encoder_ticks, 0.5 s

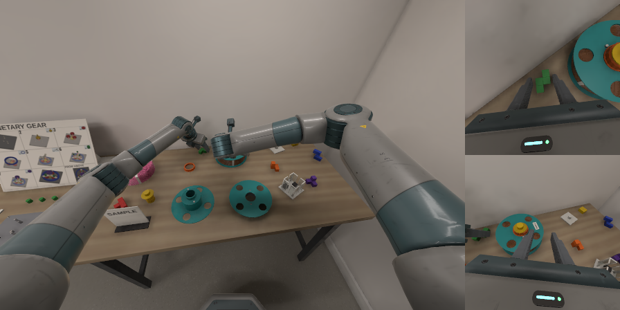R joints 92 12 -105 104 -141 98 115, 717 -42 149, 75 -28 -60, -35 -94 0, 45. L joints 64 25 -60 68 -126 68 15, 852 175 26, 46 -18 -87, -37 -93 0, 53. Torso joints 674. Base. Head 0 41. Camera 141 1 606, 75 0 -66, 0 -100 0
3089,2183,855,3227,446,3168,3359,45,2778,2330,1362,2826,613,2821,2220,53,674,0,0,2048,2049,2518

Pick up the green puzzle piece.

3089,2183,854,3227,446,3167,3359,45,2775,2324,1361,2810,610,2804,2207,53,674,0,0,2048,2048,2518
